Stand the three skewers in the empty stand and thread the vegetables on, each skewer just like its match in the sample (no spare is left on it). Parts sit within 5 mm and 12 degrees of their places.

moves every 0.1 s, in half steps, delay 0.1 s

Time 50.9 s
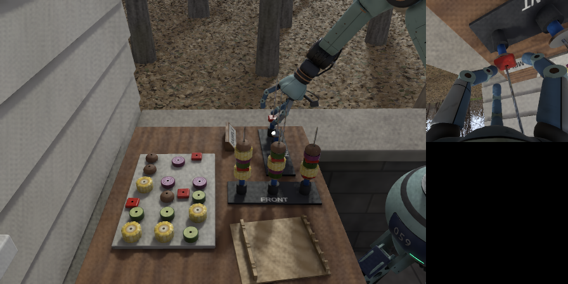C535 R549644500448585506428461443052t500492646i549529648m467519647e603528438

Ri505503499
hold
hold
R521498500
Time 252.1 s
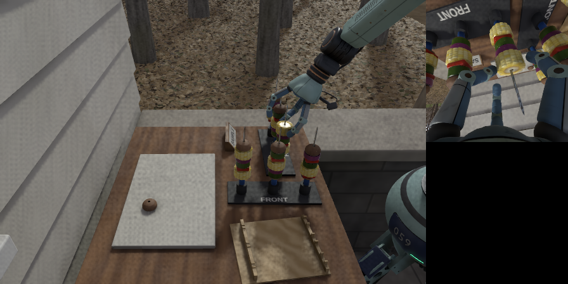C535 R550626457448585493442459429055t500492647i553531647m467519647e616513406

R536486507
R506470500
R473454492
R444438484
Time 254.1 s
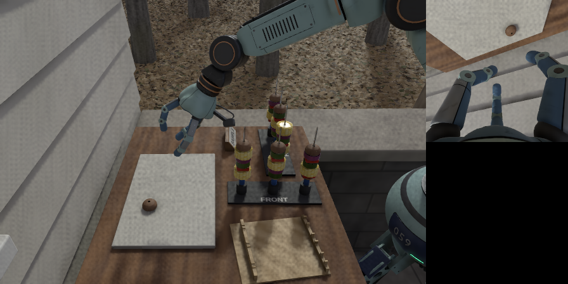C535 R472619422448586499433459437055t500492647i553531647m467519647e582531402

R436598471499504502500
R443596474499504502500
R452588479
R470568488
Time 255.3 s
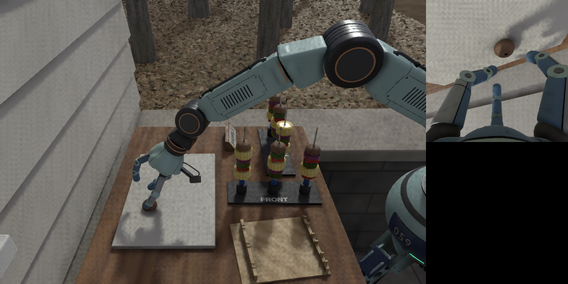C535 R453653414448585501431459440055t500492647i553531647m467519647e561557401

R500534500
R500528500
R500520500
hold
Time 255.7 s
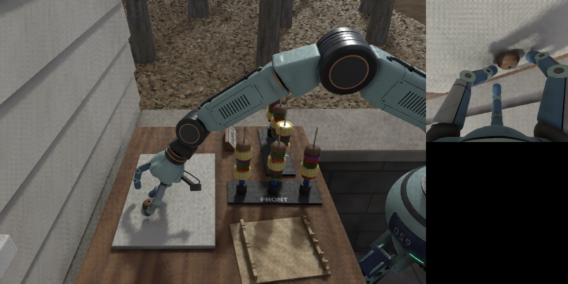C535 R453659414448585501431459440055t500492647i553531647m467519647e560559401

hold
R500500500
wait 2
Ri501500500
Ri494496501
hold
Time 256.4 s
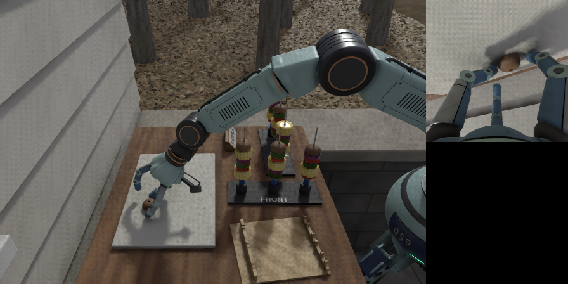C535 R453660414448585501431459440055t500492647i552531647m467519647e559560402

hold
Ri494496500
Ri494495500
Ri494496500
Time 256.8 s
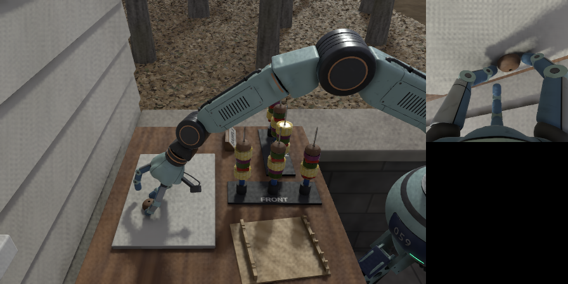C535 R453660414448585501431459440050t500492647i546527647m467519647e559560402

Ri494496500
Ri494496500
Ri494496500
Rt500501499i494496499
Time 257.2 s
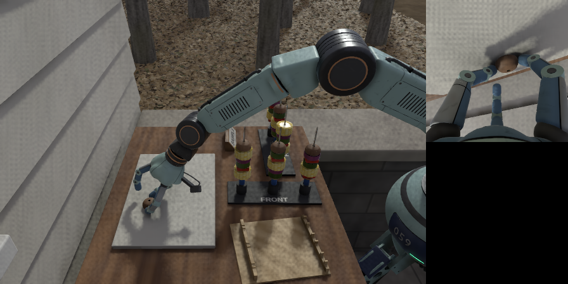C535 R453660414448585501431459440047t500492647i542524648m467519647e559560402

hold
hold
R500478500t500502499
R502450501
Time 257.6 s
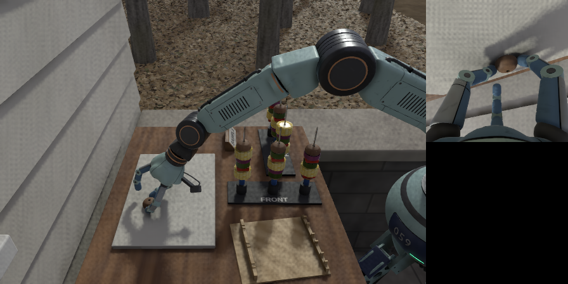C535 R453659414448585501431459440046t500491647i540523647m467519647e559560402

R511420504500498500500
R523398507500496500500
R539390515500496500500
R557396520500494500500
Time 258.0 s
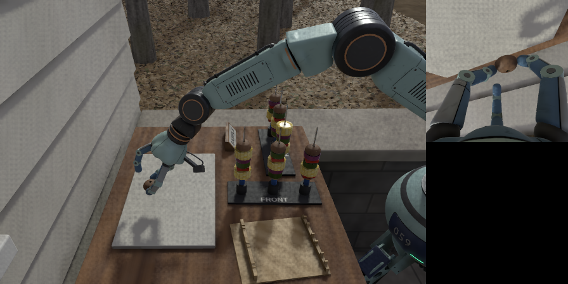C535 R456641415447585500433458439046t500491647i540523647m467519647e565550401

R570406524500494500500
R579412529501494498500
R588422534501494498500
R592432540503494499500
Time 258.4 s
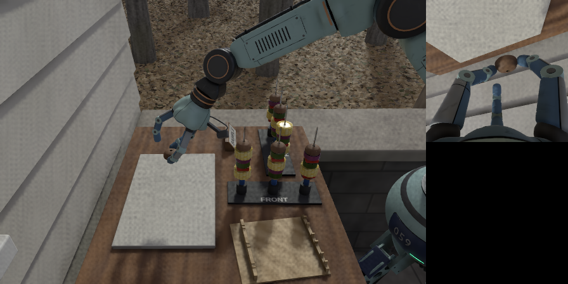C535 R474618421447585498436458436046t500491647i540523647m467519647e585529402

R598442541503492499500
R601452544501492498500
R604458549501494498500
R607464553501494498500
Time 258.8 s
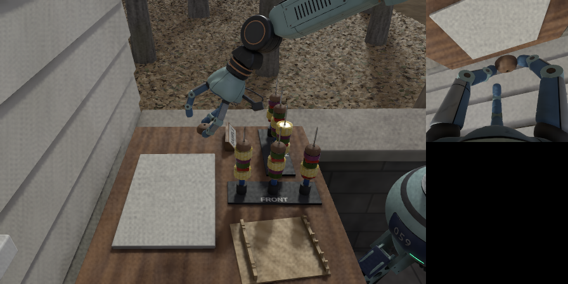C535 R496607431447585496439459432046t500491647i540523647m467519647e602518401

R608470551501494498500
R607476553501494498500
R607478555
R608480555503496499500
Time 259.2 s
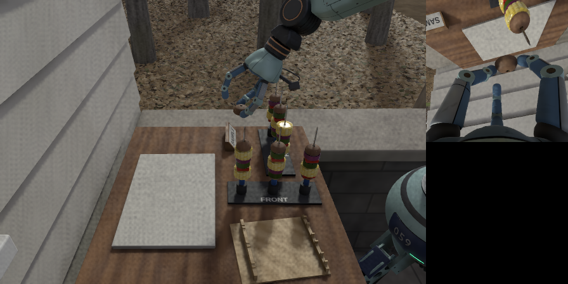C535 R516601441447585494442459430046t500491647i540523647m467519647e613513399

R608484555
R601488551501498498500
R587492544
R566500536
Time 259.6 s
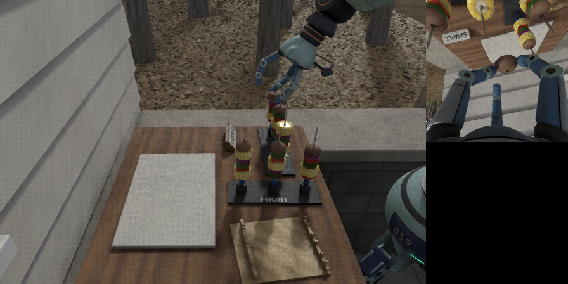C535 R539598452447584493444459428046t500491647i540523647m467519647e623510395

R543508524
R522514511
R507510504
R501504503501500498500
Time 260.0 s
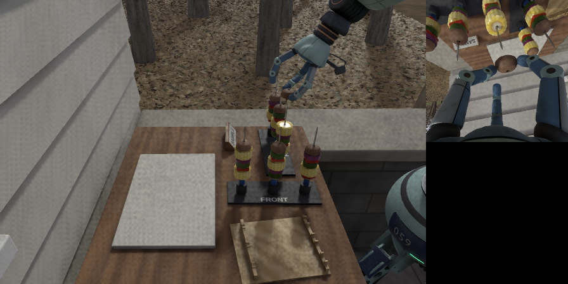C535 R547599456447585493443459428046t500491647i540523647m467519647e625510394

hold
hold
R501514498
R501528498
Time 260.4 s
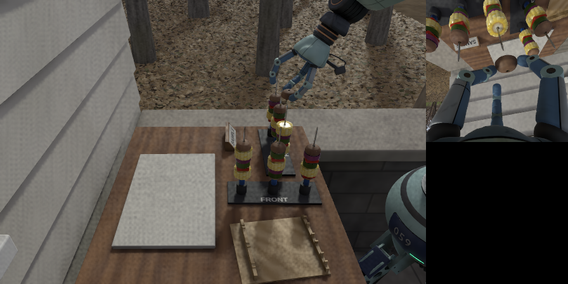C535 R547600456448585494443460428046t500491647i540523647m467519647e624510394

R501532498
R500532500
R500540500
R500552500
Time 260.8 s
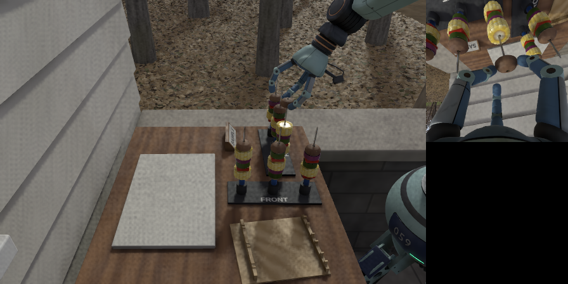C535 R547608455448585494443460428046t500491647i540523647m467519647e622511397

R499558502
R499556502
R499542502
R502526501
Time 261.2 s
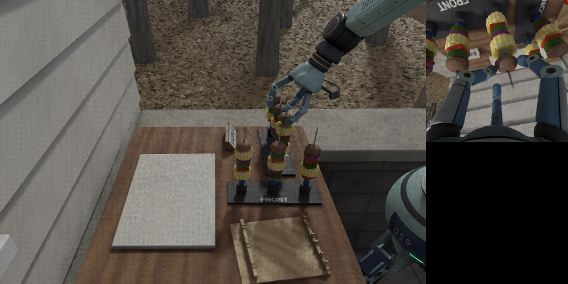C535 R547620456448585493443460428046t500491647i540523647m467519647e618512402

R502512501
R500504500
hold
hold
Rt500501500i506504500
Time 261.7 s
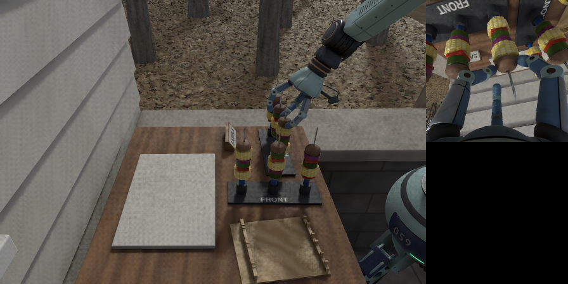C535 R547621456448585494443460428046t500491647i540523647m467519647e617512403

Rt500502500
Rt500503500i506503500
Rt500501500i505503500
Rt500499500i502501500
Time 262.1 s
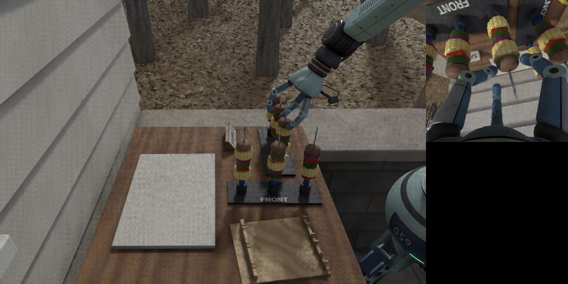C535 R547621456448585494443460428049t500493647i545526647m467519647e617512403

hold
hold
Ri499500499
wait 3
R523498505t500475501i487492500m499501500
R547494511t500462500i497498500m489507500
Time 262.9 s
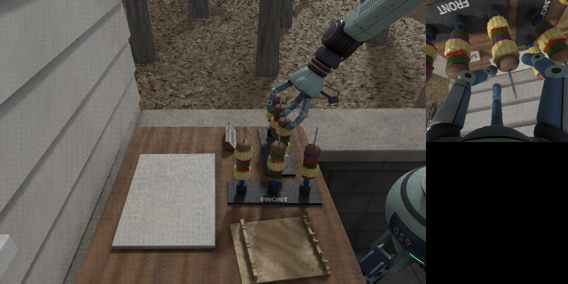C535 R547621456448585494443460428051t500491647i546527646m467519647e617512403

R556484516t500456500i510505500m479513500
R552472521t500454499i524514500m471517500
R544446533t500464499i526515500m471516499
R535420542i518511499
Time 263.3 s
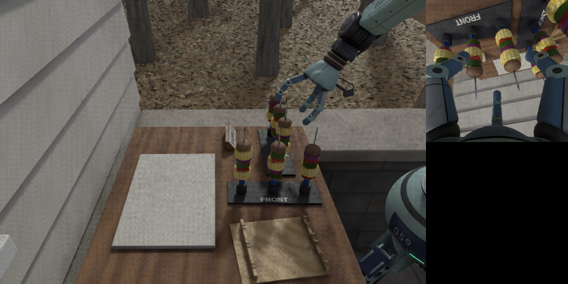C535 R559616460448585494443459428117t500434648i557533648m443533648e621511401

R525408548t500489499i509505499
R512412548t500495499
R504434539
R502458528t500501500
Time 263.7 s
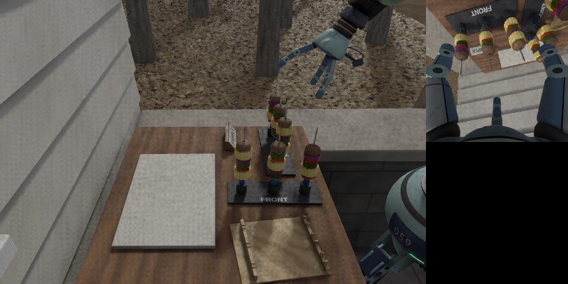C535 R563596471448585494443460428142t500417647i571541646m429541646e624510399

R500480515t500501500
hold
hold
hold
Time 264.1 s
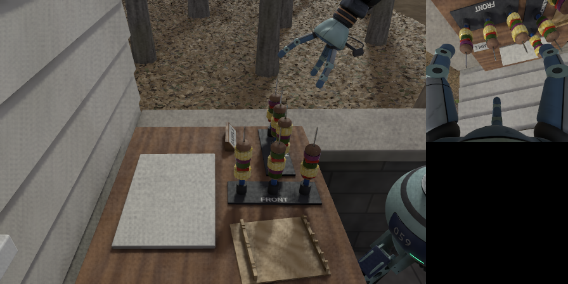C535 R563593473448585493443460428142t500418647i571541646m429541646e624510399

hold
hold
hold
hold
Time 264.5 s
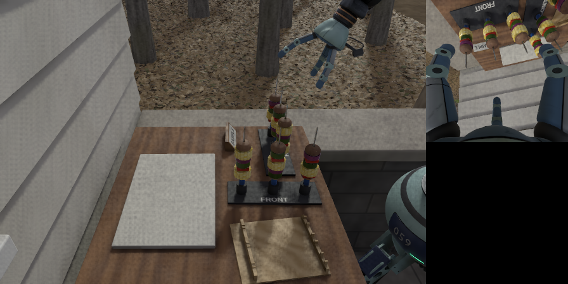C535 R563594473448585493443460428142t500418647i571541646m429541646e624510399

hold
hold
hold
hold
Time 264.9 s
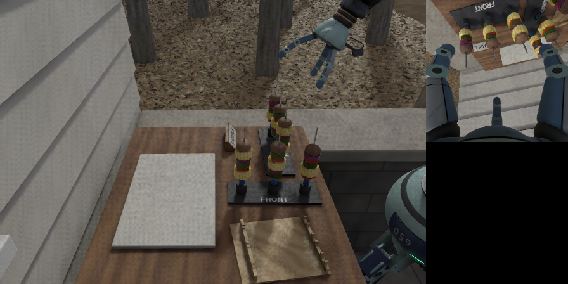C535 R563594473448585493443460428142t500418647i571541646m429541646e624510399

done
